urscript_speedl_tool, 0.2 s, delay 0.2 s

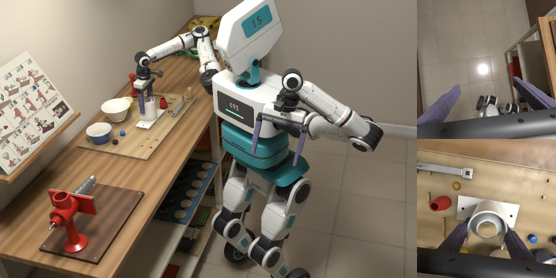R -388 1183 2034, -8 100 3, -37 0 -93, 73. L 150 940 1254, -22 96 -20, -93 -15 33, 128. Base. Camera 1264, -4 56 82, 100 7 0

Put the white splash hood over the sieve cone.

speedl(in_tool([0.033, 0.187, -0.093, -0.40, 0.19, 0.35]), a=5) # right
rq_move(130) # right
speedl(in_tool([0.000, 0.000, 0.000, 0.00, 0.00, 0.00]), a=5) # left
rq_move(0) # left
set_base([0.000, 0.000, 0.00])
